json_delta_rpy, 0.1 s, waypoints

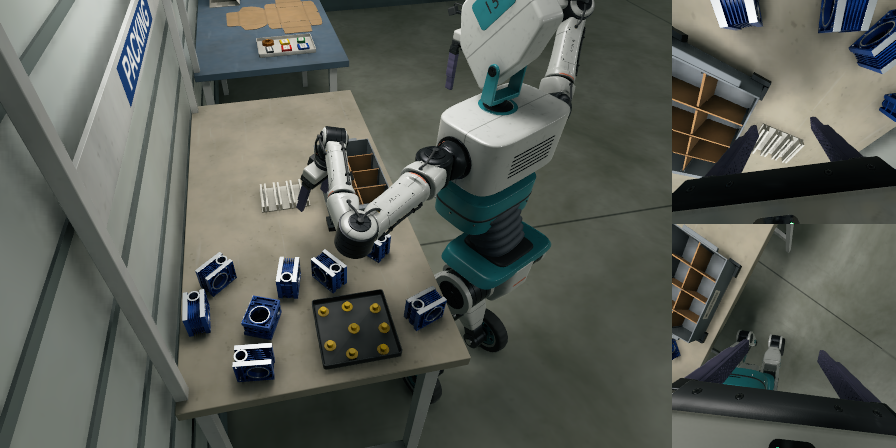R 329 -173 329, 0 0 -100, 0 -100 0, 128. L 326 433 135, 33 9 -94, -25 97 0, 97. Base. Camera -566 973 1038, 59 -41 -70, -58 -81 -1

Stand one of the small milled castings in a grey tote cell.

{"right": {"position": {"x": -0.2, "y": -0.8, "z": -0.5}}, "left": {"position": {"x": -21.5, "y": 33.9, "z": -2.2}, "rotation": {"roll": 0.8, "pitch": -2.1, "yaw": 16.0}}}
